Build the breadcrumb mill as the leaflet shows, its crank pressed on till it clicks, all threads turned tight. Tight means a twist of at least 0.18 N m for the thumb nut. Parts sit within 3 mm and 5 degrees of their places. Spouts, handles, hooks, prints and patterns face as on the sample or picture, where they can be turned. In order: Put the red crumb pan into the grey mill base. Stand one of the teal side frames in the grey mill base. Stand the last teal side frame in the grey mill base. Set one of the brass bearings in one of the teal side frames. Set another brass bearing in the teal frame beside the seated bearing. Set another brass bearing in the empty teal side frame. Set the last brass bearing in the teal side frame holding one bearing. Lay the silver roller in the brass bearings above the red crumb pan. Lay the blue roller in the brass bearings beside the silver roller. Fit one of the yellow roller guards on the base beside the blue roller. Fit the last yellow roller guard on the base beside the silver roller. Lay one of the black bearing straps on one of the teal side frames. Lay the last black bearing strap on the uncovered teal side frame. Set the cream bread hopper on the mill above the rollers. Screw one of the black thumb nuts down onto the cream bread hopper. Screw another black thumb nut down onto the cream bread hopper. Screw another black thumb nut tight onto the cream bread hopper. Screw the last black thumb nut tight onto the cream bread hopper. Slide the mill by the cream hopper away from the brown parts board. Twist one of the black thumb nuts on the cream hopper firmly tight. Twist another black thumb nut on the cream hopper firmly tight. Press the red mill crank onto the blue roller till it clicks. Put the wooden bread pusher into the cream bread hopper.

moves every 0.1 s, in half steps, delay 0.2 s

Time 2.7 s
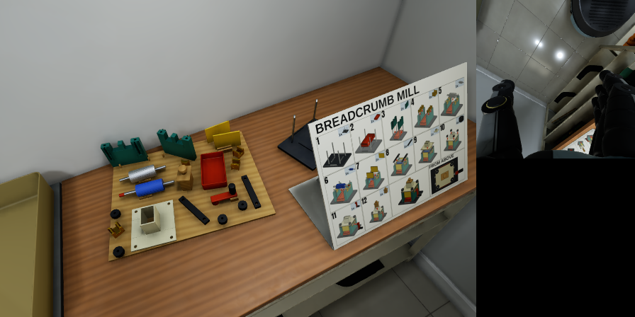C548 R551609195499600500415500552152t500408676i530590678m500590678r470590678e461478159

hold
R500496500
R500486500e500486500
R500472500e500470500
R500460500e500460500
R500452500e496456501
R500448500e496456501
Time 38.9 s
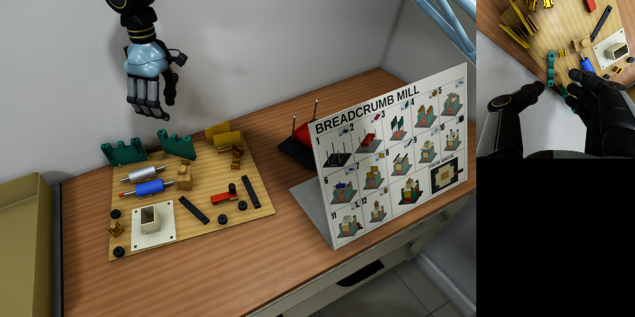C548 R445609401497600492461492408043t500466676i530532678m500532678r470532678e545507354

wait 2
R500508500
R502520501
R502540501
R501552503e499530513
R500560500
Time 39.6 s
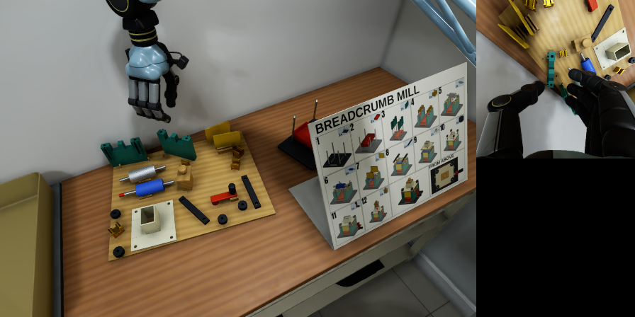C548 R445612401497600492461492408043t500466676i530532678m500532678r470532678e544509355

R500562500
R500562500
R500562500
R500560500
R500558500
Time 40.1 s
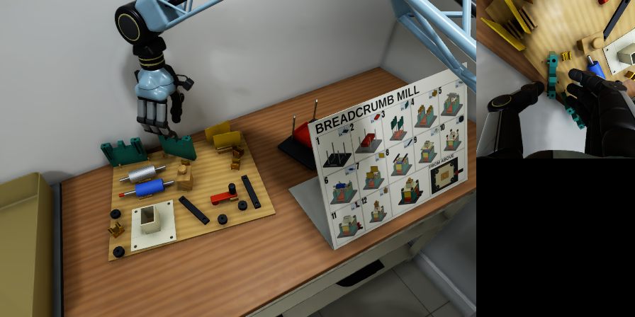C548 R445627401497600492461492408043t500466676i530532678m500532678r470532678e543517358

R500550500
R500538500
R501526498
R500514500
R500506500
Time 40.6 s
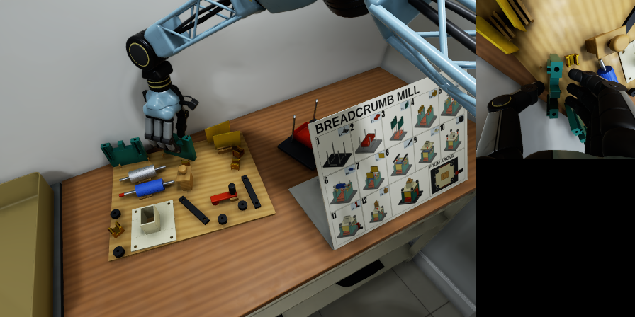C548 R445642401497600492461491408043t500466676i530532678m500532678r470532678e541525359

hold
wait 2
Rt500503500i500497500m500497500r500497500
R500500500t500504500i500496500m500496500r500496500
Ri500496500m500496500r500496500
Rt500504500i500496500m500496500r500496500
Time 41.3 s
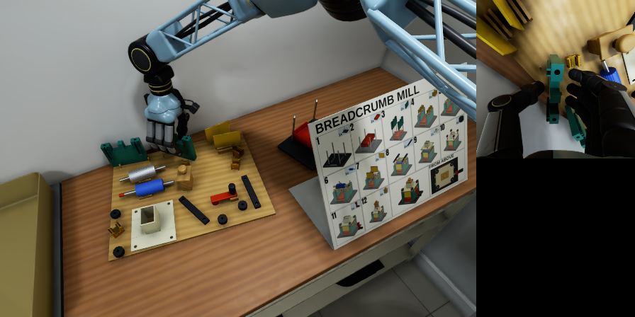C548 R445643401497600492461492408042t500467676i530532678m500532678r470532678e540525359

Rt500504500i500496500m500496500r500496500
Rt500504500i500496500m500496500r500496500
Rt500504500i500496500m500496500r500496500
Rt500504500i500496500m500496500r500496500
Rt500504500i500496500m500496500r500496500
Rt500504500i500496500m500496500r500496500
Rt500504500i500496500m500496500r500496500
Rt500501500i500496500m500496500r500496500
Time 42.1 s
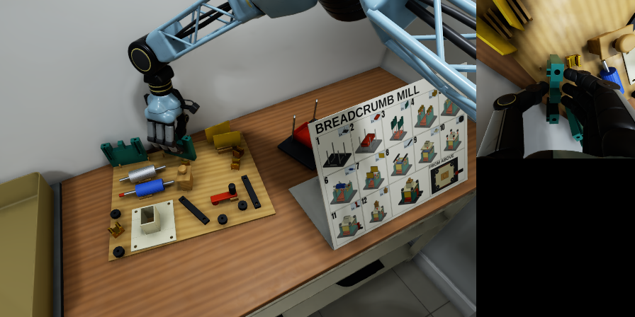C548 R445644401497600492461492408023t500476675i530522678m500522678r470522678e540526359

Rt500498500i500496500m500496500r500496500
Ri500496500m500496500r500496500
Ri500496500m500496500r500496500
Ri500496500m500496500r500496500
Ri500496500m500496500r500496500
Ri500495500m500495500r500495500
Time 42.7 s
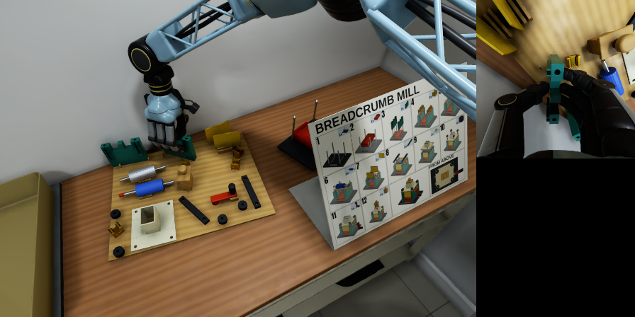C548 R445644401497600492461492408016t500476676i530515678m500515678r470515678e540526359

Rt500504499i500499499m500499499r500499499
Rt500513496i500495498m500495498r500495498
Rt500522492i500492496m500492496r500492496
Rt500523490i500489495m500489495r500489495
Rt500522490i500488495m500488495r500488495
R500500500
Rt500522491
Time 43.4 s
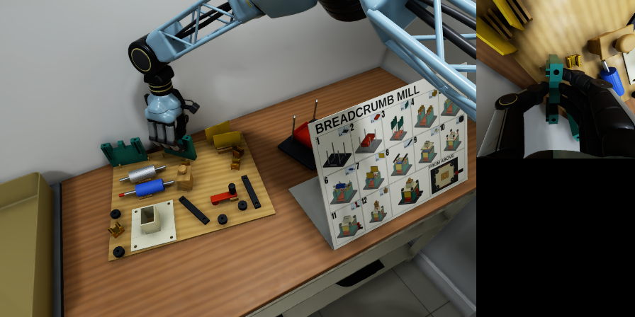C548 R445644402497600492461492408011t500478675i530512677m500513677r470513677e540526359

hold
R501500498
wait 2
R500490500
R502476501
R506454501500504500500e518474499
R517440501500510500500
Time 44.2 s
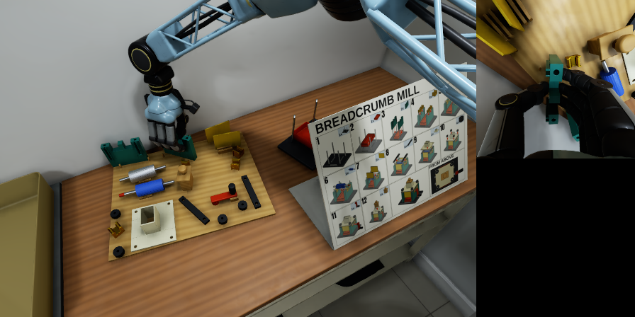C548 R445643401497600492461492408011t500478675i530512677m500513677r470513678e541525359

R548434501500526500500
R582440503500542500500
R608446504500556500500
R619456502500564500500
R621462503497566501500
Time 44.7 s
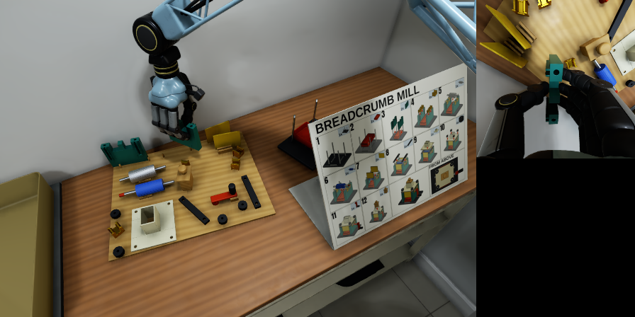C548 R455630402496600494445492417011t500478675i530512677m500513677r470513677e551511359

R624462502497566501500e584418474
R625462505498568499500e576420466
R623462504498568499500
R621462503498566499500
R624462502499566497500
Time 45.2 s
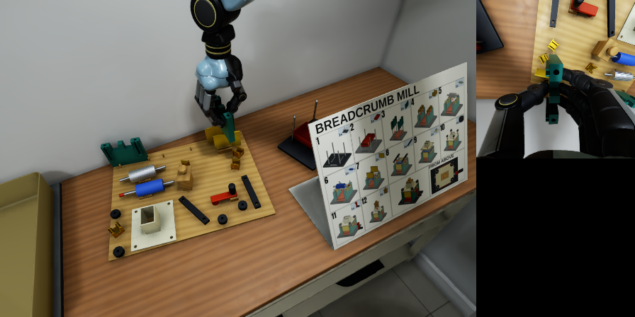C548 R487619403492600497407491465011t500478675i530512677m500513677r470513678e573486352

R623462504498566499500
R621462503500566500500
R621464503498566499500
R615464503498566499500
R602468506499566497500e524460456
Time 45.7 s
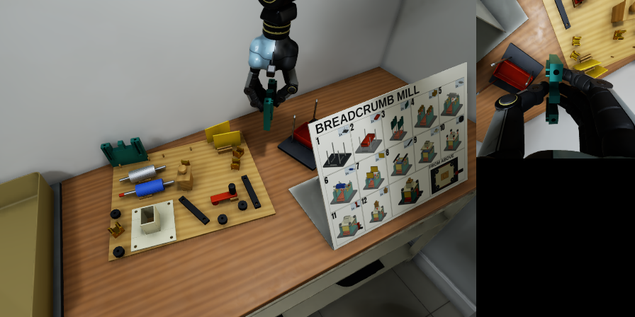C548 R524609404492600503406491533011t500478675i530512677m500513677r470513677e590464334

R588472508499566497500e512468464
R569478511498566499500
R555482513500566500500
R542484514501566498500
R530488516501566498500
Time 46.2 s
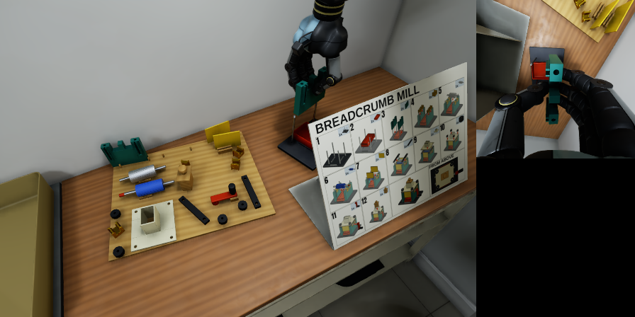C548 R546603405494600506438492578011t500478675i530512677m500513677r470513677e593457326

R525490518500566500500
R523490517498566499500
R523490517499566497500
R521490516501566498500
R523490517500566500500
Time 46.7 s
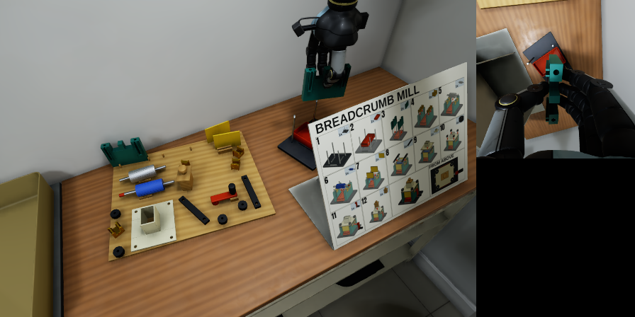C548 R556600410499600508496492600011t500478675i530512677m500513677r470513677e586454323

R523492517500564500500
R521502516500560500500e481510509
R518514514501554498500e485514515
R515530511501544498500e482520521
R513542510500532500500e482522525
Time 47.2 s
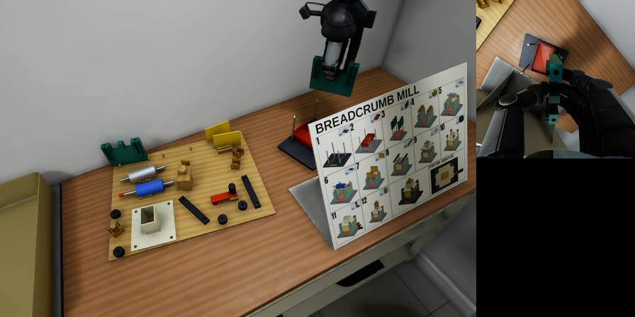C548 R562599414504600506554492584011t500478675i530512677m500513677r470513677e580456323

R507546505500518500500
R502540501
R501528498
R500516500502500501500
hold
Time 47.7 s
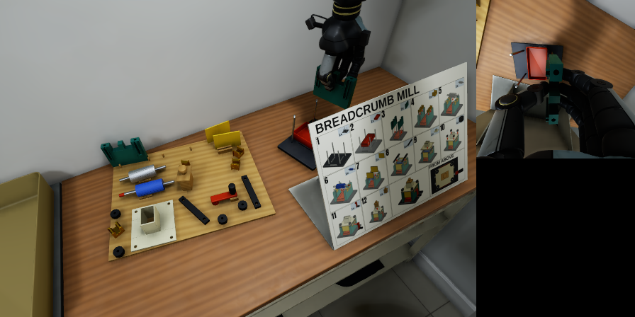C548 R564610416506600505574492567011t500478675i530512677m500513677r470513677e576461330

hold
hold
hold
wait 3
R500498500500502500500
R501500503
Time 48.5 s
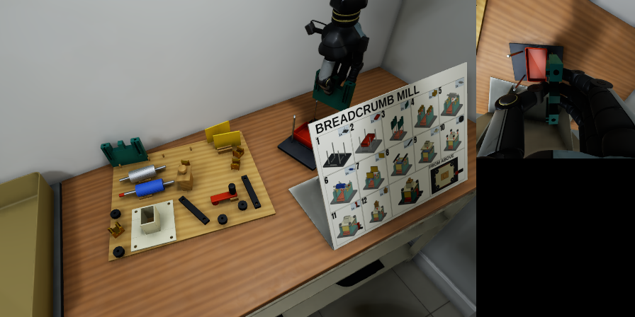C548 R564612416506600506574492567011t500478675i530512677m500513677r470513677e575462331

R501500503498502499500
hold
R500500500
R500504500
R500508500
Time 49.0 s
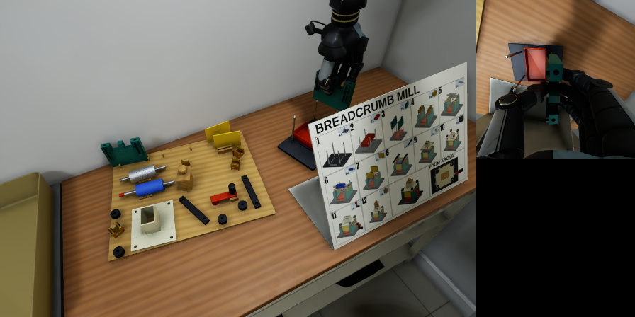C548 R565613417506600505575492566011t500478675i530512677m500513677r470513677e575463332

R500508500
R498508499
R498508499
R500510500
R501508498
